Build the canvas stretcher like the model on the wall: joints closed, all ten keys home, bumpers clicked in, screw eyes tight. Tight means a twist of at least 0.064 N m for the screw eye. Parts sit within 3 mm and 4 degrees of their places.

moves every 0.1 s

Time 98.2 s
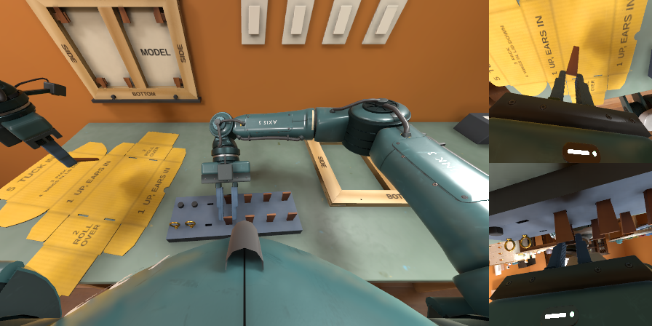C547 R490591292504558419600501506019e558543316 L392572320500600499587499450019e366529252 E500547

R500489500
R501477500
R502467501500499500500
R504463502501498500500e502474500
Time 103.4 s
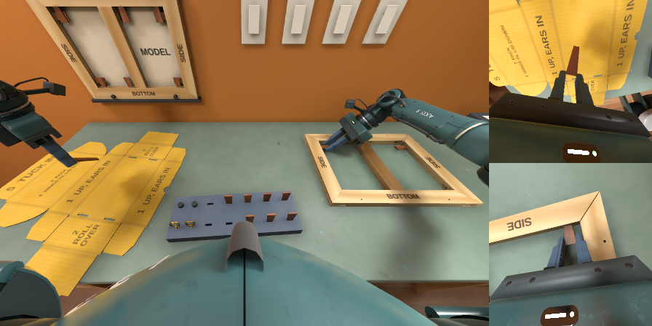C547 R576602367440580501501500600020e611547293 L392572320500600499587499450019e366529252 E500547

hold
R500500500500500500490
R500500500500500500510
hold
hold
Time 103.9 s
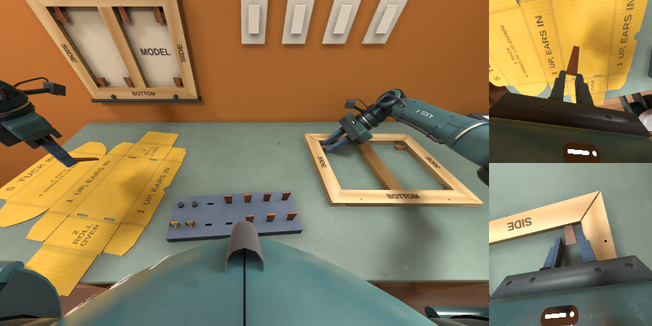C547 R576602367440580501501500600030e611547293 L392572320500600499587499450019e366529252 E500547

hold
hold
R500500500500500500491
hold
hold
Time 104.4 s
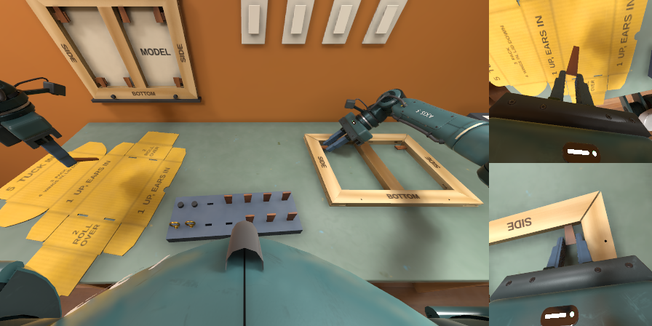C547 R576602367440580501501500600021e611547293 L392572320500600499587499450019e366529252 E500547

hold
hold
R500489500
R500477500
R500466500
